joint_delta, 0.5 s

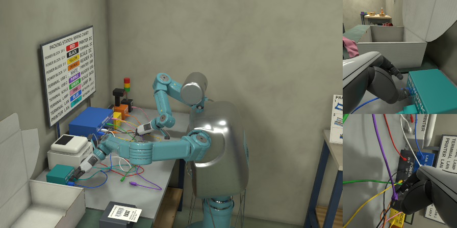R joints 133 7 -109 130 59 -105 73, 479 -83 77, 39 -66 -64, 86 50 0, 5, tips 15 33 124, 16 60 126, 7 45 65. L joints 129 51 -122 105 -135 90 -11, 660 403 75, 70 10 -70, 12 -99 -3, 14, tips 13 -28 124, 15 -70 125, 6 -44 66. Torso joints 140. Base. Camera -3 1637 974, 16 -90 -40, -98 -19 4

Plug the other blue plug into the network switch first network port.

R497499497499497501501495t500507498i501492497m500500500 L500437525441648623536503t502503501i500501500m500500507 T502 B500500500
